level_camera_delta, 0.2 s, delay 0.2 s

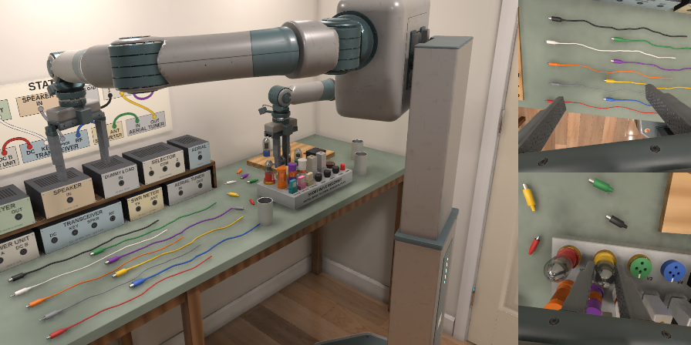R 63 646 1688, 0 100 0, 73 0 68, 32. L -467 435 1156, 0 100 0, 51 0 86, 128. Base. Camera 1577, -1 37 93, 100 3 0

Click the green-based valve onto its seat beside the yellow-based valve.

R500489499500500500515 L500500500
